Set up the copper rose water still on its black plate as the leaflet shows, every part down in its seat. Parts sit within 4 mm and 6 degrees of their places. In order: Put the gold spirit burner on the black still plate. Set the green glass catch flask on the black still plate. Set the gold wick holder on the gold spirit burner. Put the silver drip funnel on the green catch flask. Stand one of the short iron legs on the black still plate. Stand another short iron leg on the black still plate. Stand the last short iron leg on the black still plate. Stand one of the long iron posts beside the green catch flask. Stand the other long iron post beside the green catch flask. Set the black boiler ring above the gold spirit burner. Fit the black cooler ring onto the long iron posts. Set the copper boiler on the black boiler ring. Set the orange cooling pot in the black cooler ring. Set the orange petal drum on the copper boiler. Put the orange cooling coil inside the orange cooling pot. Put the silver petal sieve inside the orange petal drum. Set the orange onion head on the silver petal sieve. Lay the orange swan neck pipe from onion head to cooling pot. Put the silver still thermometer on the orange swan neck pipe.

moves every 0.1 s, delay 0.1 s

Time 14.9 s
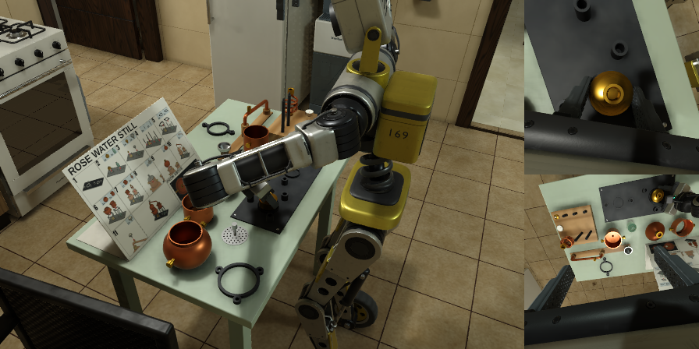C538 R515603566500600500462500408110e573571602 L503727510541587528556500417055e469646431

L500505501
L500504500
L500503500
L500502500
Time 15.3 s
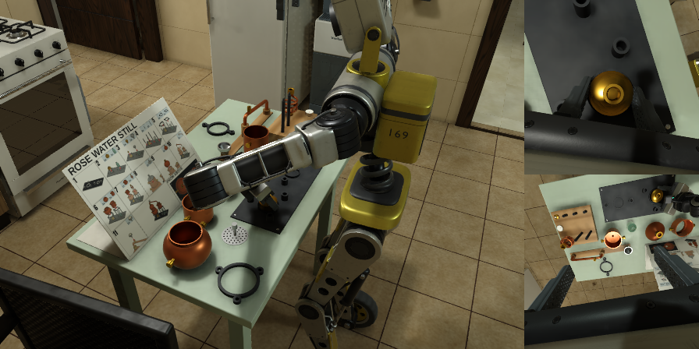C538 R515603566500600500462500408110e573571602 L503729510541587528556500417055e469648432

hold
hold
L500500500
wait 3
L500500500500500500523
hold
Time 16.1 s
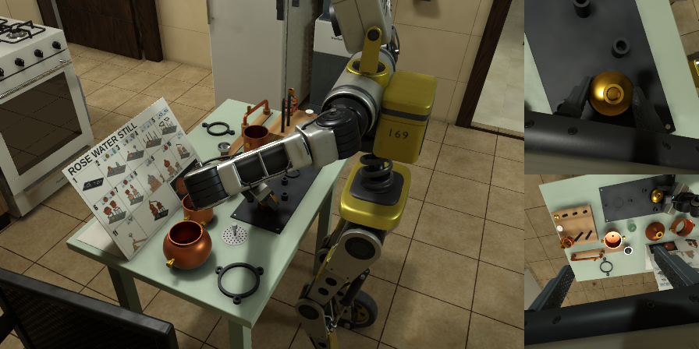C538 R515603566500600500462500408110e573571602 L503729510541587528556500417055e469648432

hold
hold
L500498500
L500491500
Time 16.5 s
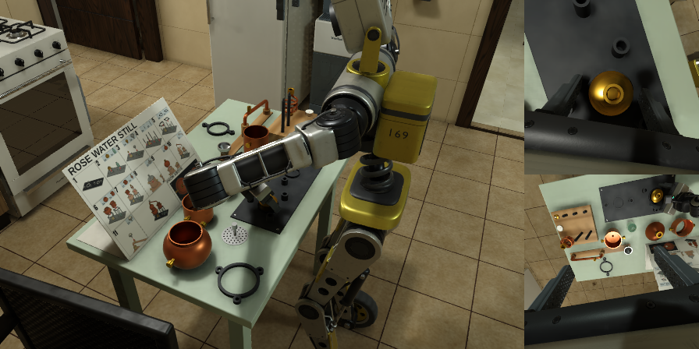C538 R515603566500600500462500408110e573571602 L503729510541587528556500417078e469648432

L500484500
L501479500
L499475504500501500500
L494471516499501501500
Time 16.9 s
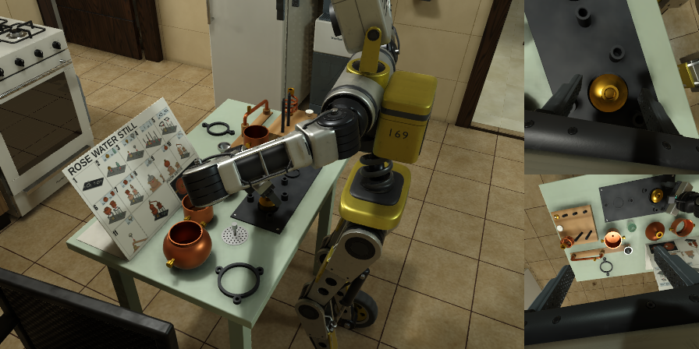C538 R515603566500600500462500408110e573571602 L503722510541587528556500417078e469645430

L491470529498501502500
L488473540498501503500
L487477546497501504500e490486547
L485481549497502506500e493484552
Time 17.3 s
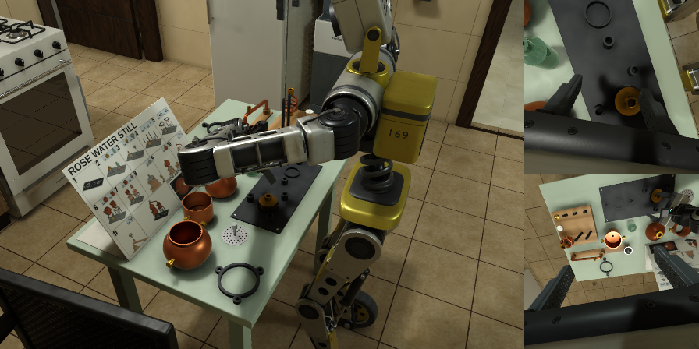C538 R515603566500600500462500408110e573571602 L499709524539589525555500416078e465639440

L484485550496503508500
L483491549495504509500
L485496544495504510500
L488501533496503508500
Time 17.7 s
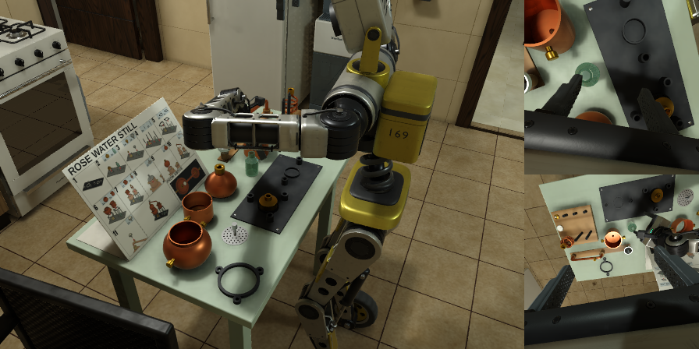C538 R515603566500600500462500408110e573571602 L491704545529594517550500414078e464633464

L492505520497502505500
L496504509499501503500
hold
hold
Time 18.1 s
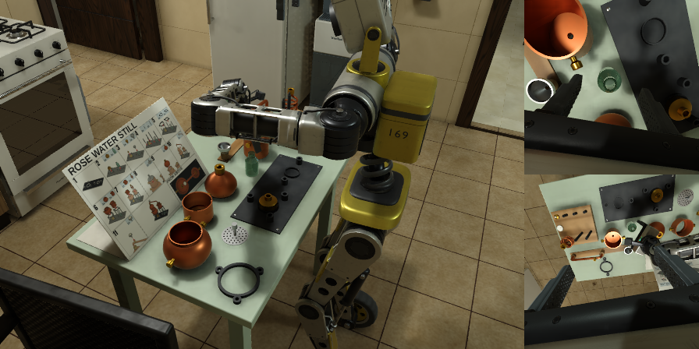C538 R515603566500600500462500408110e573571602 L489705553523597512548500412078e467633477

L500508499500500500488
L500517499
L500523499
L500525500
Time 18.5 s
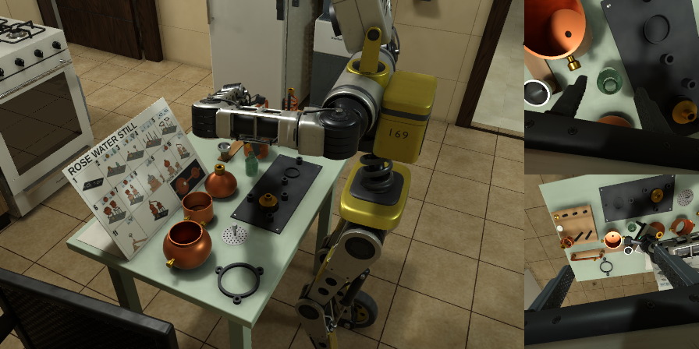C538 R515603566500600500462500408110e573571602 L489710553523597512548500412066e467635478

L500528500
L500529500
L500526500
L500520500
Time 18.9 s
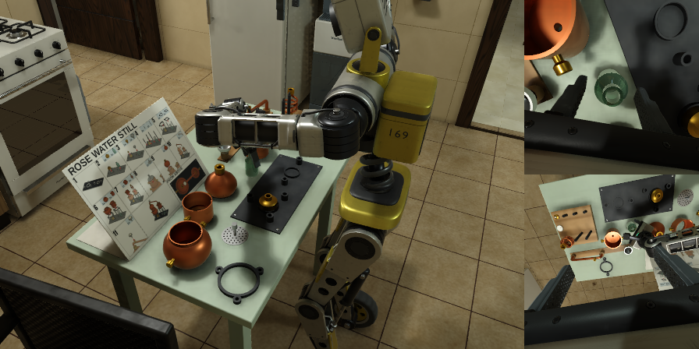C538 R515603566500600500462500408110e573571602 L489722553523597512548500412066e468642479

L500511500
hold
hold
hold
L500500500500500500467
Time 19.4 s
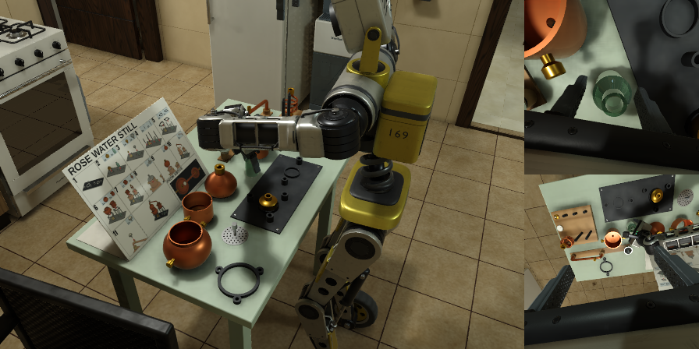C538 R515603566500600500462500408110e573571602 L489726553523597512548500412066e469645480

hold
hold
hold
L500497500
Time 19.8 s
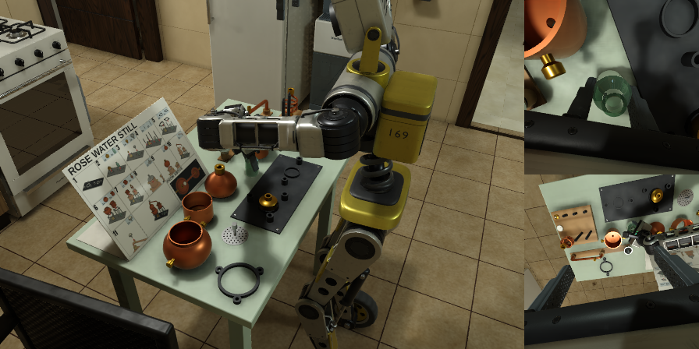C538 R515603566500600500462500408110e573571602 L489726553523597512548500412043e469645480

L500492500
L507486500501499500500
L521481499501498499500
L535481498501498499500
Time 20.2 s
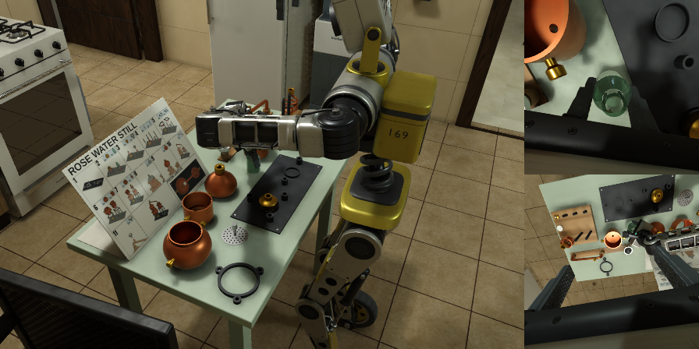C538 R515603566500600500462500408110e573571602 L491722553523597513549501413043e468643479

L545486497500497499500e501486508
L550493497500496499500
L551499497500496500500
L544504497499497500500
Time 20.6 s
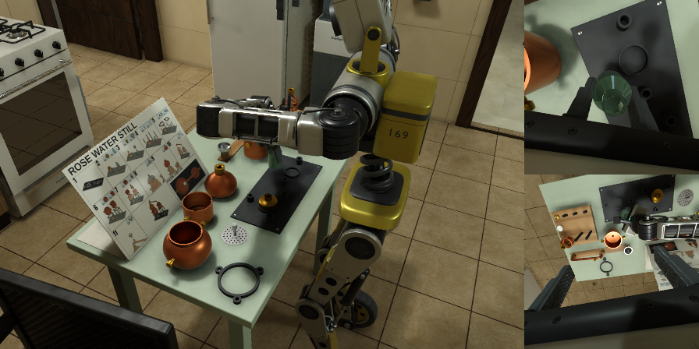C538 R515603566500600500462500408110e573571602 L511717552523596515553501415043e469638482

L530508498499498500500
L517508499500498500500
L507504499
hold
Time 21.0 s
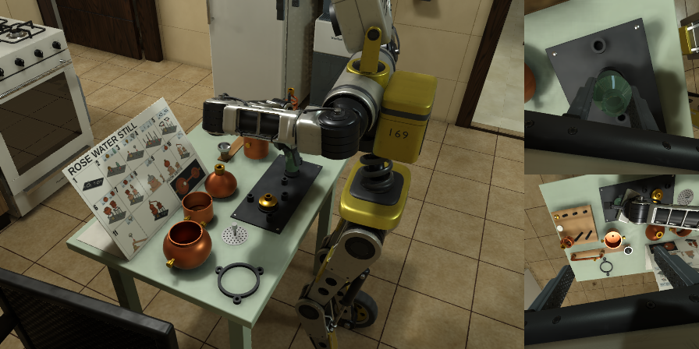C538 R515603566500600500462500408110e573571602 L523720551522596515556500417043e472639488

L499500500
hold
L499501500
L500503500499500501500
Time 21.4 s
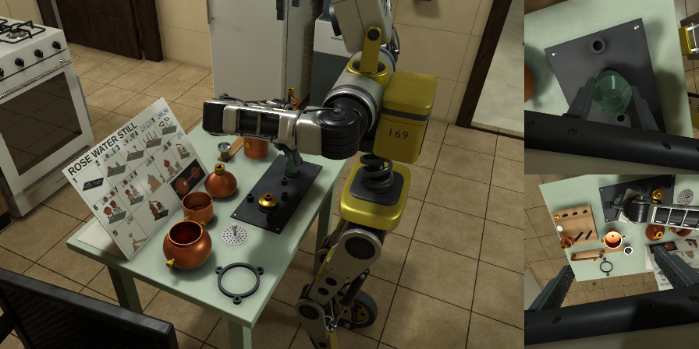C538 R515603566500600500462500408110e573571602 L523720551522596515556500417043e472639488

L500505500
L500506500
L499506500
L500505500
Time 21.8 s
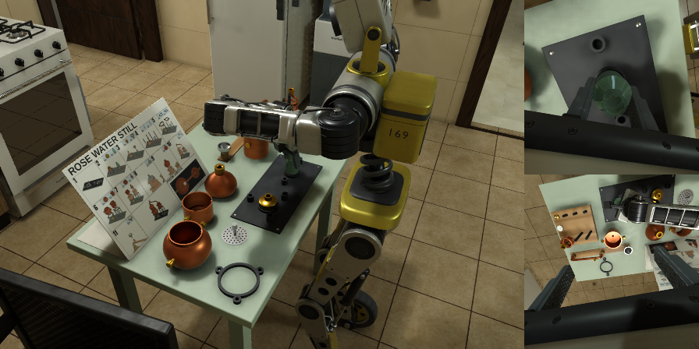C538 R515603566500600500462500408110e573571602 L522722551521597514556500417043e472640489

L500505500
L500505500
L500505500
L500503500
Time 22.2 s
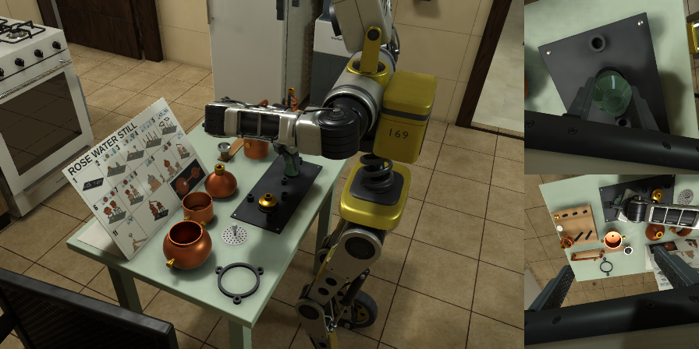C538 R515603566500600500462500408110e573571602 L522724551521597514556500417043e473642489

hold
hold
Re497503502
Re493507507
Re489509510
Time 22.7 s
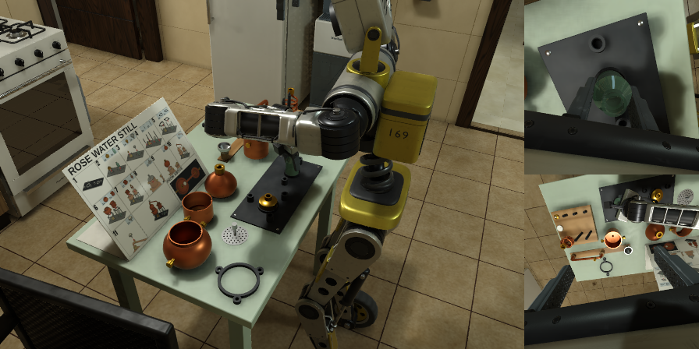C538 R515603566500600500462500408110e573572602 L522725551521597514556500417043e473642489

Re488510510
hold
hold
hold
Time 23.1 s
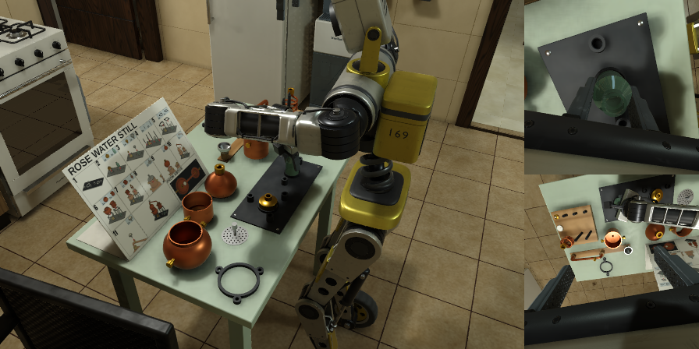C538 R515603566500600500462500408110e569575606 L522725551521597514556500417043e473642489

L500500500
hold
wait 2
R501500507499500498460 L500500500500500500523
R502504515499501496460
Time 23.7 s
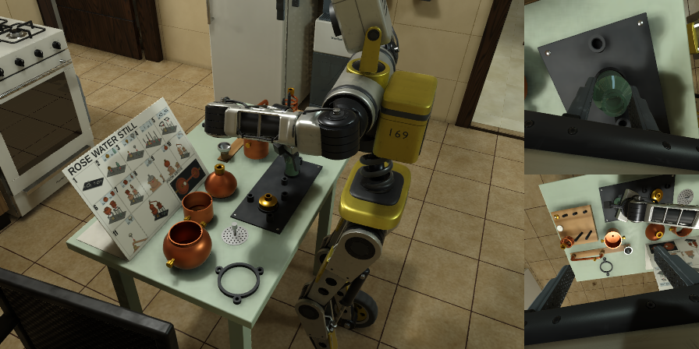C538 R515603566500600500462500408109e569575606 L523725551521597514556500417043e473642489

R503519523498501495460
R504534528497501494472 L500498500
R504542531497502493500e508525523 L500489500
R504543532497502493500e508524520 L499479500
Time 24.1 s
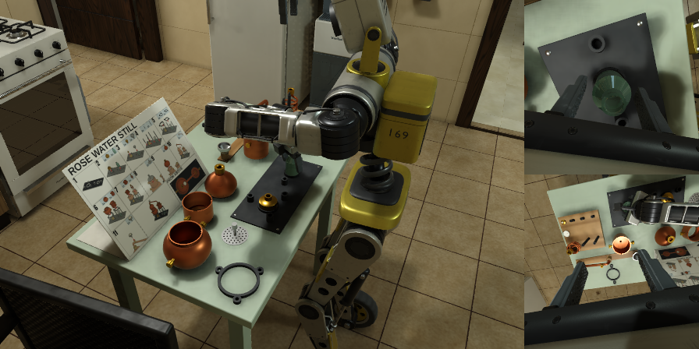C538 R517613577509600496460500408070e570582613 L523724551521597514556500417066e473642489

R505542531497502493500e507525519 L500470499
R504541531497502493500e506525517 L499465498500499500500
R504541531497501493500e505525515 L493467490500496500500
R504542531497501493500e504524513 L485473479499492501500
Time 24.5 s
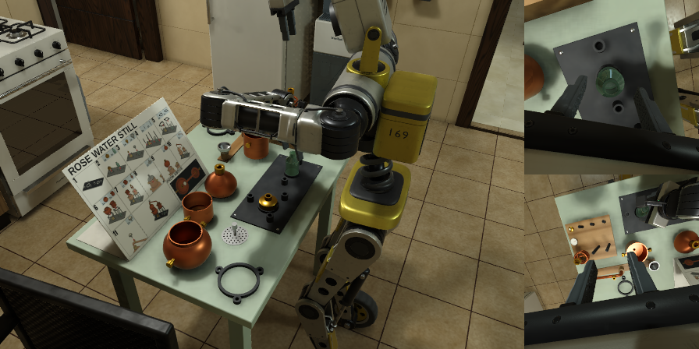C538 R518632591519598491457500410042e573593621 L522710550521597515557500418066e471635487

R504542530497502493500e504522511 L476483467498487502500
R504541531497502493500 L470492459498485502500
R504541531497502493500 L468497455498484502500
R503541531497502493500 L468497454497483502500
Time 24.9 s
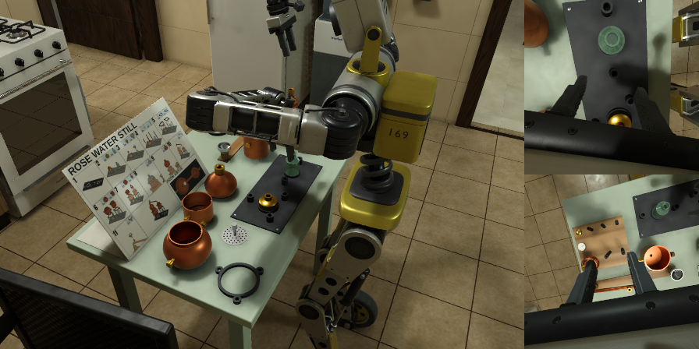C538 R520650604530594485455500411042e574603626 L511704535515598516572501431066e465627472

R504541531497501493500 L468496454497483502500
R505541530497501494500e495513503 L468497454497483501500e501490444
R506542528497503495500 L469497454497483501500
R509543527498504495500 L471496453497483502500
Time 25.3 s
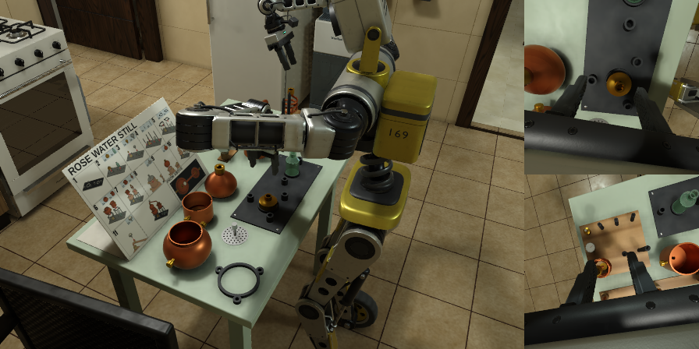C538 R522669618539590479453500412042e573611629 L497702514509598516588500452066e464623447

R515544523499506497500 L472496452496483502500
R521543518500509500500 L474497451496482501500
R528541510502512503500e532527505 L477497449497482500500e528499446
R532537502504514505500e546527502 L479496448496482501500e533502445
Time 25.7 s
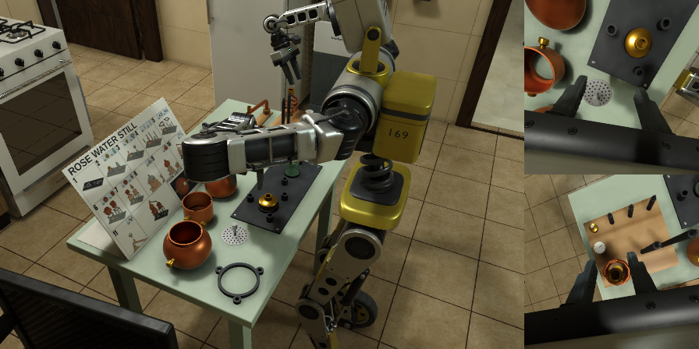C538 R530688627539588473443500418042e575619630 L485700493503599513597500477066e471622422

R535531496506515507500 L482495448496481501500e538508450
R535526491507515507500 L484496447496481500500e543511452
R534522489507515507500 L487497446496482500500e547518457
R532521490507514506500 L488497446496482500500
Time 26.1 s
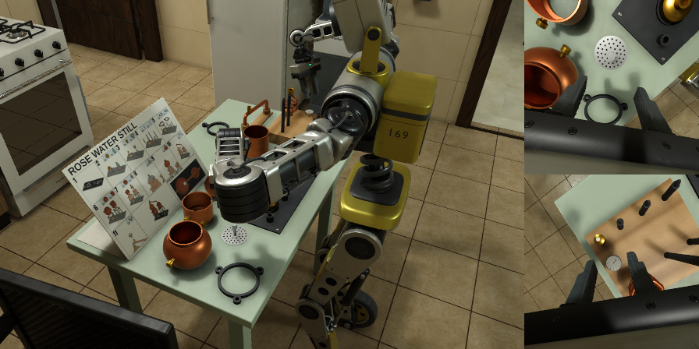C538 R545701625524593474426500433042e597629629 L478698470500600509600500505066e488625399

R525520493506511504500 L489496445496481500500
R517517495504507503500 L488496445496481499500
R508510498 L488497446496482499500
L489498450496483499500
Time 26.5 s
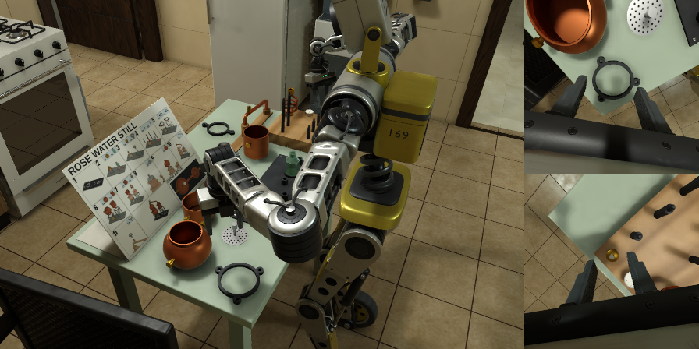C538 R555709622514597478417500444042e614635623 L473697446499600504594500533066e511633385

L492504463497487499500
R500500500 L495511478498493499500
L497509490499497500500
hold
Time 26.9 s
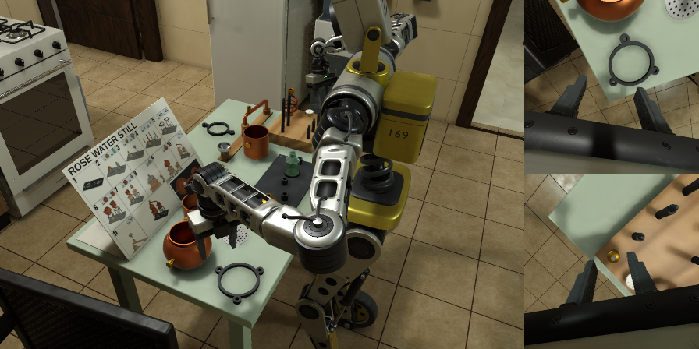C538 R555709622514597478417500444042e615635623 L471699432500600501588500548066e522637382

L500500500
hold
R500501500
R500508500
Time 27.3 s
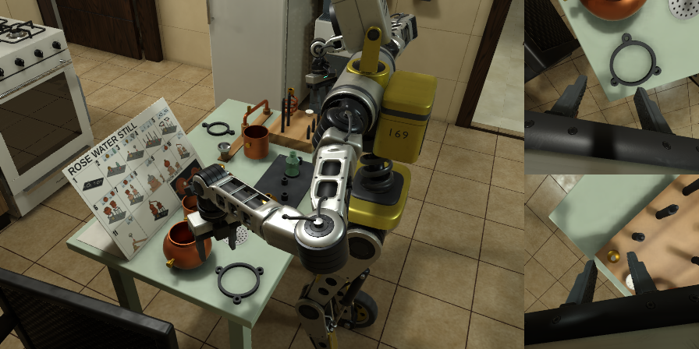C538 R555709622514597478417500444042e615635623 L471700432500600500588500548066e522637382

R500515499e493494505
R500520499e491493505
R501522499
R500519500501500500500
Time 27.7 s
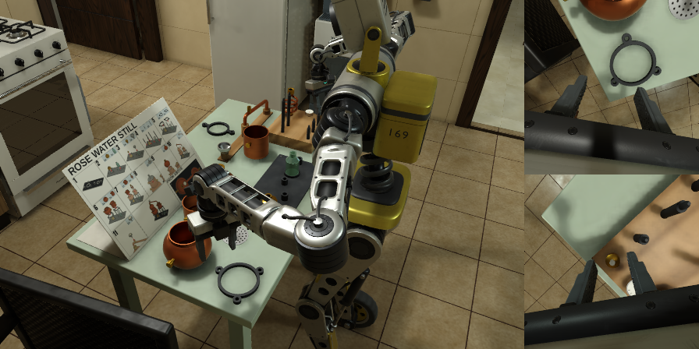C538 R555716621515596478417500444042e612633624 L471700432500600500588500548066e522637382

R500514500
R500507500
hold
R500500500
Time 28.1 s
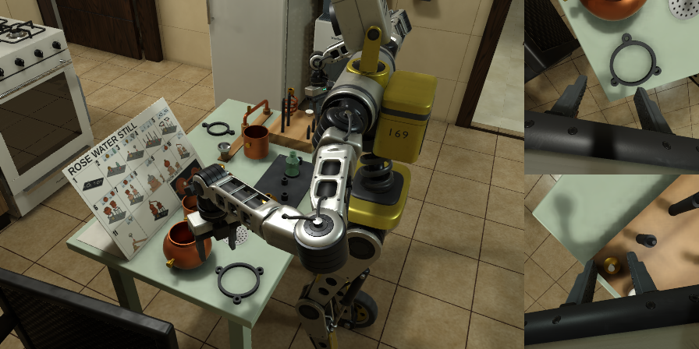C538 R555722622515597479417501444042e609633626 L471700432500600500588500548066e522636382

hold
R500500500500500500468
hold
hold
hold
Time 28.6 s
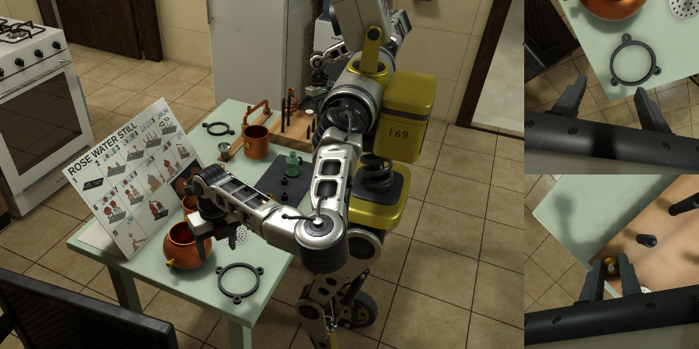C538 R555722622515597479417501444020e609633625 L471700432500600500588500548066e522636382

R500498500
R500488500
R499477499
R498466497
R496460493
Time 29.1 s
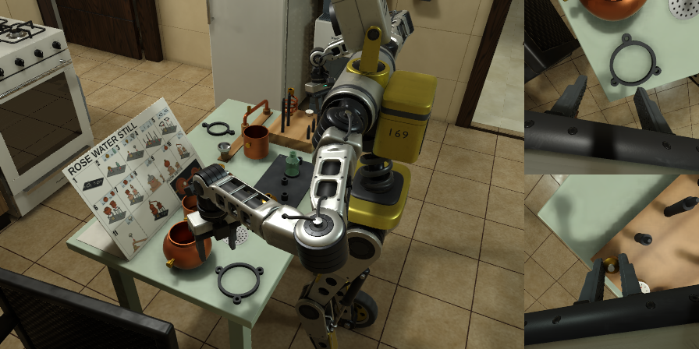C538 R555716621514597479417500444020e612633624 L471700432500600500588500548066e522636382

R490460482
R484465470499500499500
R478477461
R475489456
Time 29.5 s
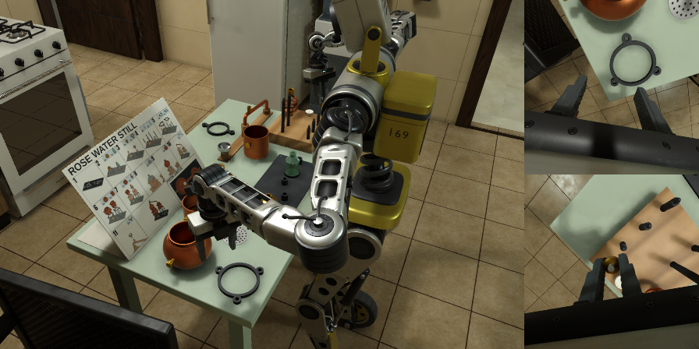C538 R551700614515597479417501444020e613633624 L471700432500600500588500548066e522636382

R474496453
R473498452
R473499452498501500500
R474500452
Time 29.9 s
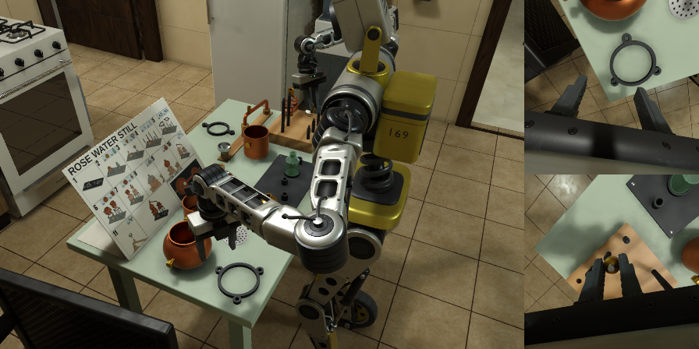C538 R540696594516597479417501444020e598630629 L471700432500600500588500548066e522636382

R475500452e445491504
R475501451
R475502451
R476503451
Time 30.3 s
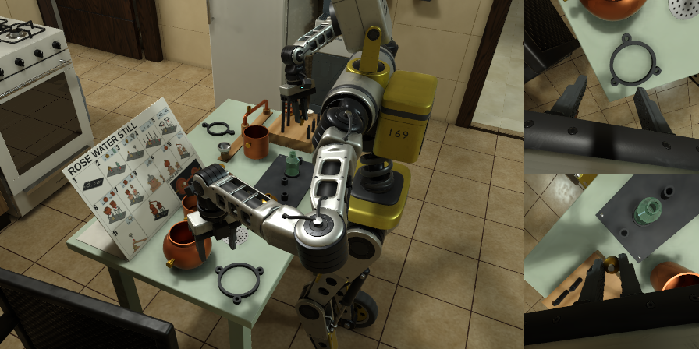C538 R529696572516596478417501445020e573627631 L471700432500600500588500548066e522636382

R476503451
R476504451e442499477
R477505451e444500471 Le501505500
R478507451500500501500
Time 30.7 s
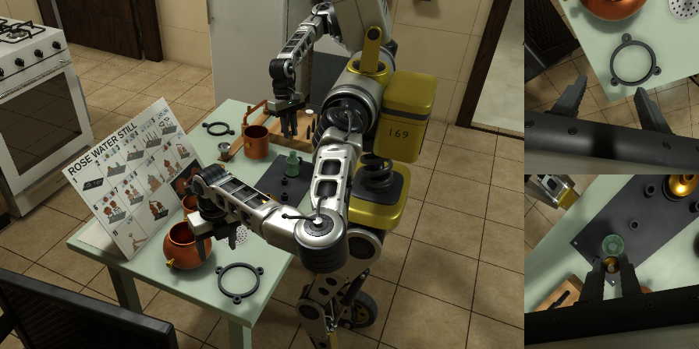C538 R519698551516596478417501445020e546627623 L471699432500600500588500548066e522636382

R479507450
R480507450
R480507450500500501500
R480509452
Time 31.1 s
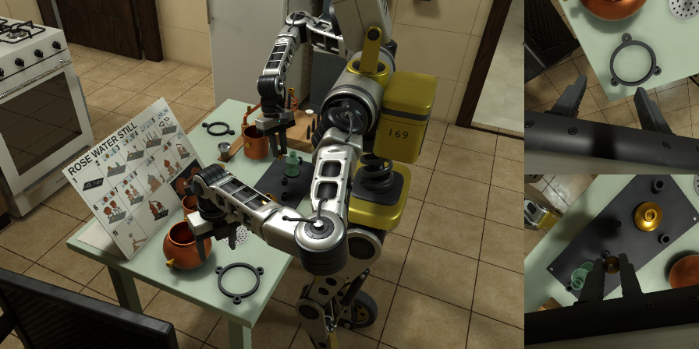C538 R510701529516596478417501445020e525629607 L471700432500600500588500548066e522638382

R482518458500500501500e474510459
R486526467e481513464
R492527481e491516480
R497523493500500501500
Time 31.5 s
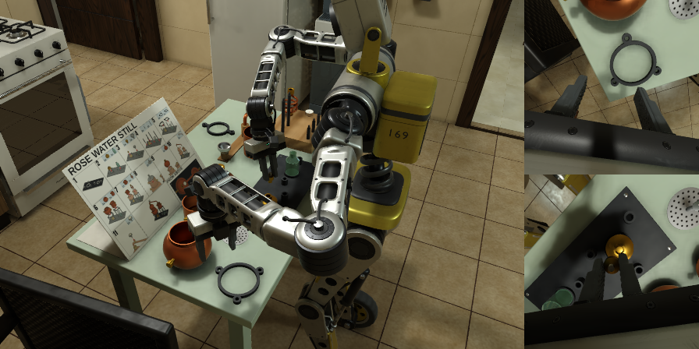C538 R503708510515596479417501444020e513634589 L471700432500600500588500548066e522638382

R499513499
R499504501
hold
hold
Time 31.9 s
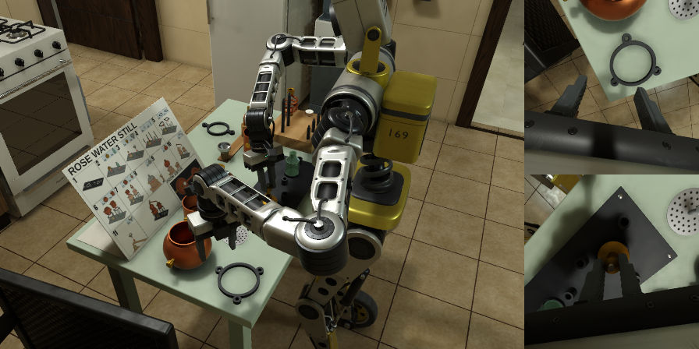C538 R502714508514597479417500444020e512638586 L471700432500600500588500548066e522638382

hold
R500502500
R500505500
R500506500
R500506500
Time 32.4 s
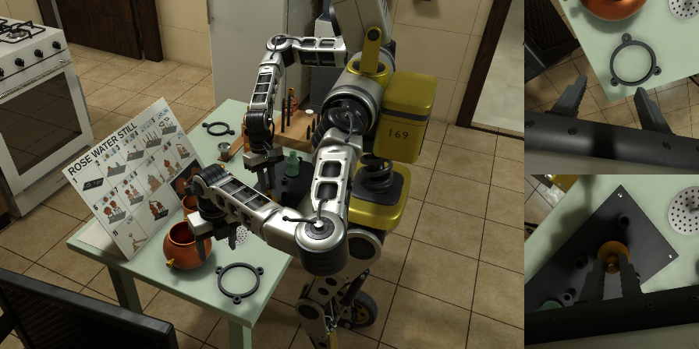C538 R502716508515597479417500444020e512639586 L471700432500600500588500548066e522638382

R500505500
R500505500
R500506500
R500506500
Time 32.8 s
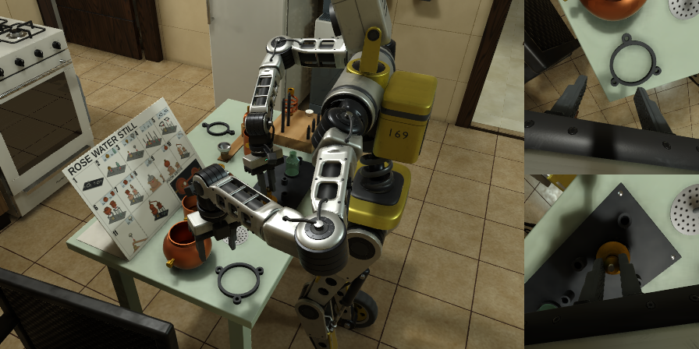C538 R502718508515597479417500444020e512640585 L471700432500600500588500548066e522638382

R500505500
R500505500
R500504500
hold
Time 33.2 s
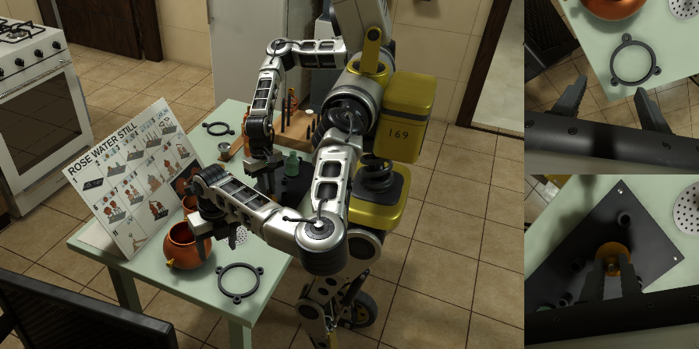C538 R502720508515597479417500444020e512642585 L471700432500600500588500548066e522638382

R500500500
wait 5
R500500500500500500522
hold
hold
